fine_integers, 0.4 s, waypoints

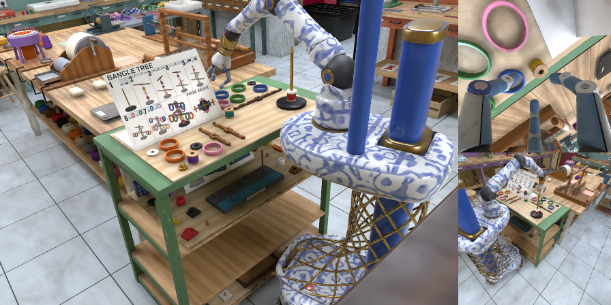R 700 -167 950, 40 12 -91, 89 19 41, 58, tips 0 -37 146, 32 18 147, -32 18 147. Base. Camera -343 1122 1560, 52 -68 -51, -82 -57 -7
70047,-16665,94960,17836,22314,5092,5760,0,-3702,14643,3156,1845,14670,-3197,1827,14682,0,0,0

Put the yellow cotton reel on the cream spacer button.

71380,-15071,93250,16287,22991,5588,5764,0,-3724,14651,3209,1884,14684,-3229,1842,14688,1,1,0
